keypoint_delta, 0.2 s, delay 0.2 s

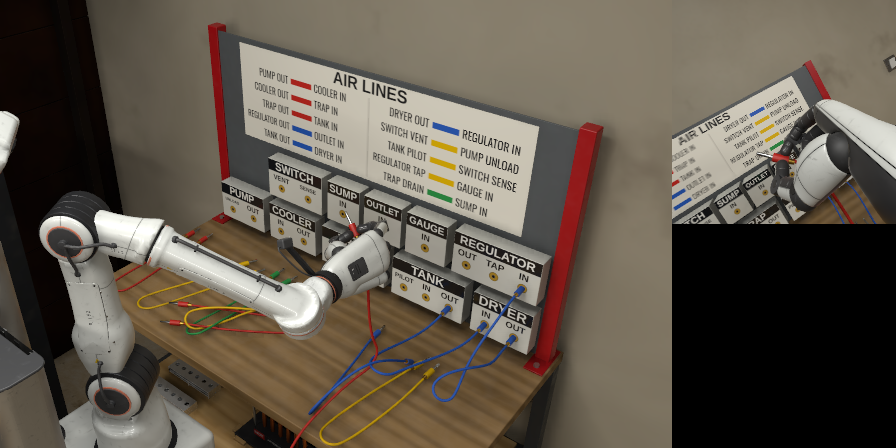R 46 823 1290, -3 26 97, 94 -33 12, 0, tips 24 49 155, 27 78 156, 9 64 89, -14 60 80, -31 59 72. Base. Camera 1251, 0 53 85, 100 0 0

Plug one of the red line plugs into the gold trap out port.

R499403522590502492587496479t502514493i502487492m500500500r500500500l501499500 B500500500
